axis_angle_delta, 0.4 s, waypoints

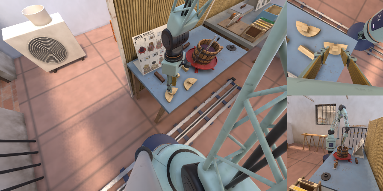R 443 254 864, -1 -25 -97, -100 4 0, 53. Base. Head 31 64. Camera 33 242 1445, 38 23 -90, 51 -86 0

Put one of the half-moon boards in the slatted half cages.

position: -0.2 -0.9 -6.1; rotation: 0.39 -0.44 -0.81 0.7
base: 0.0 0.0 0.0
